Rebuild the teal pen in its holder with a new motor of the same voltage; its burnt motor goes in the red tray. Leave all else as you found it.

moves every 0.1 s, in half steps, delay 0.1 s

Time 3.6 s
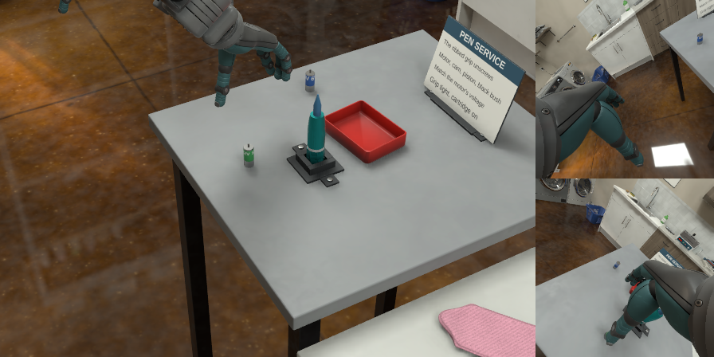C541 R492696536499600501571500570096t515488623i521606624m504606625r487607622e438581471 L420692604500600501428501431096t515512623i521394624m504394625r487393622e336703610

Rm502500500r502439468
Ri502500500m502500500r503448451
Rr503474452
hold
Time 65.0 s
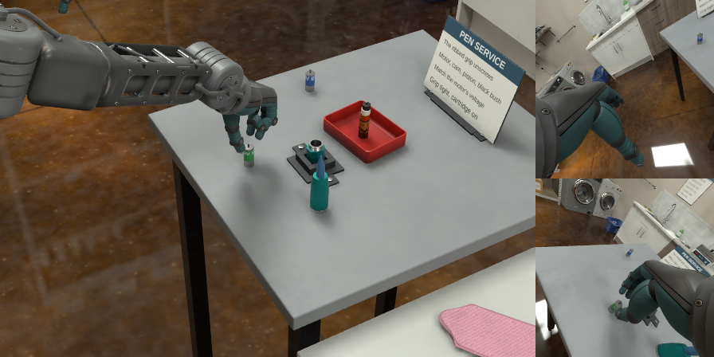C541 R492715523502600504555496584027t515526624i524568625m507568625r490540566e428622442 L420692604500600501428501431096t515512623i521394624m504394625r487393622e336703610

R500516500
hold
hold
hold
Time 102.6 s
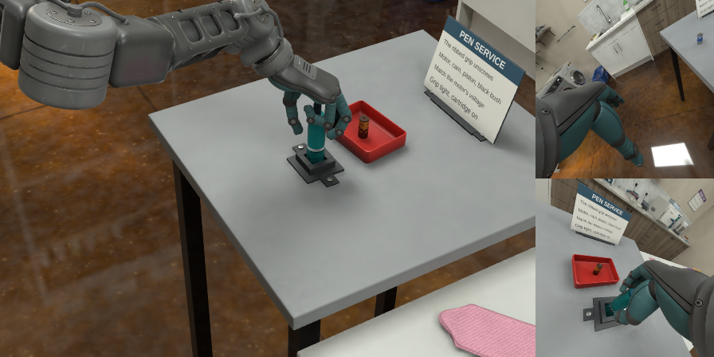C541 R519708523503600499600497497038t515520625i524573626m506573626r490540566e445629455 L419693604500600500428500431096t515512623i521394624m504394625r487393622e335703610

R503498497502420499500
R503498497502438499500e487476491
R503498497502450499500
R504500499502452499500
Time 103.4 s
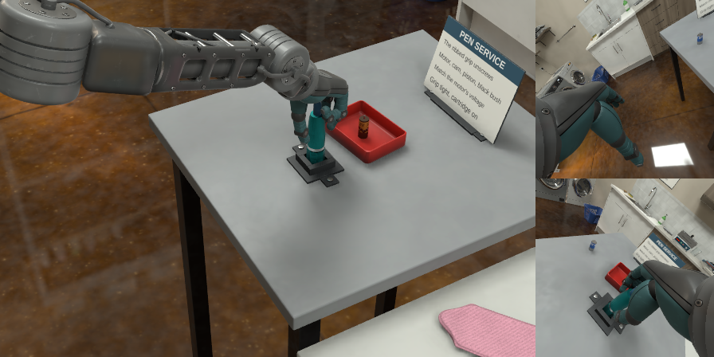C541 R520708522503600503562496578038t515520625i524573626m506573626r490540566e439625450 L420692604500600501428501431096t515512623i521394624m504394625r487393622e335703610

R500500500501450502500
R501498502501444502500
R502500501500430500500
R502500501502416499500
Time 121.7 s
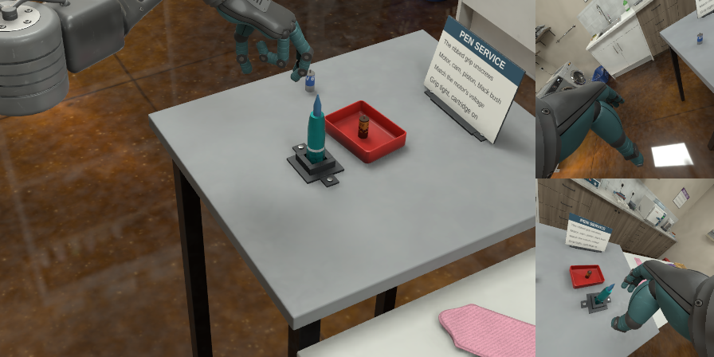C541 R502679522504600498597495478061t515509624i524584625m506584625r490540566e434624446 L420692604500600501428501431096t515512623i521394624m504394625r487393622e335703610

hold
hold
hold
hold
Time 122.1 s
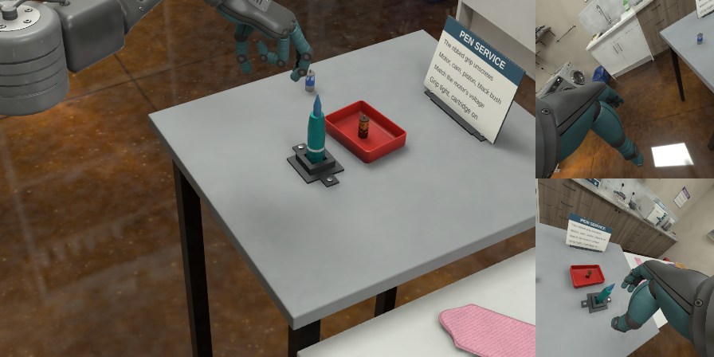C541 R502679522504600499597496478061t515509624i524584625m506584625r490540566e434624446 L420692604500600501428501431096t515512623i521394624m504394625r487393622e335703610

hold
hold
hold
hold
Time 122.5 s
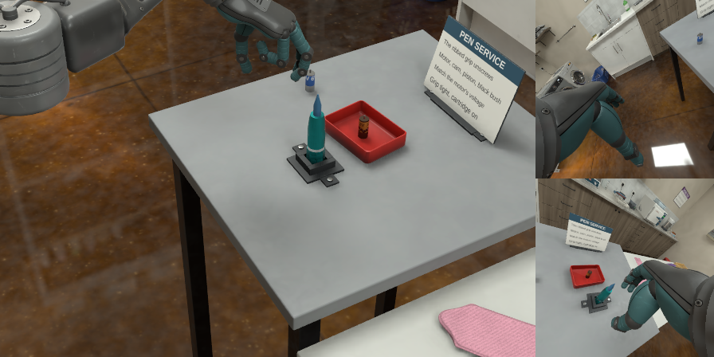C541 R502679522504600499597496478061t515509624i524584625m506584625r490540566e434624446 L420692604500600501428501431096t515512623i521394624m504394625r487393622e335703610

done
